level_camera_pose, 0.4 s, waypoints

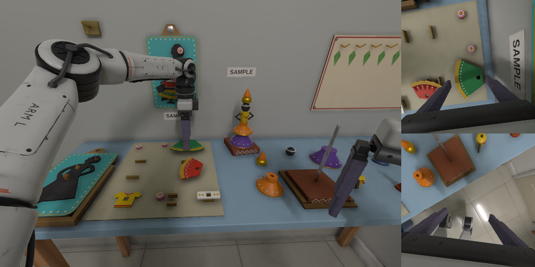R 294 240 152, 0 100 0, 81 0 -59, 128. L -53 291 546, 0 100 1, -4 -1 100, 104. Base. Head 36 26. Camera 334, 0 44 90, 100 0 0
R573560288500600500581500441128 L487573387500600501496499600104 B500500500 E500500

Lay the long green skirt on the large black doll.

L487577387500600501496499600104
